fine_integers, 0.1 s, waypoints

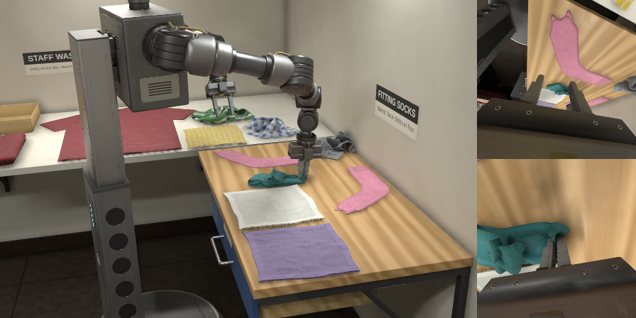R 544 -134 815, -8 2 -100, 97 -22 -8, 5. L 399 222 974, -5 -49 -87, 100 -9 0, 49. Base. Camera -364 -1725 1608, 36 86 -37, 92 -40 -3
54439,-13416,81524,-24069,-19136,778,543,39884,22168,97370,20214,18550,-5402,4855,0,0,0

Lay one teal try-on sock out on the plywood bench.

54303,-13421,81460,-24055,-19148,844,0,39901,22177,97351,20216,18555,-5407,4855,-1,0,0
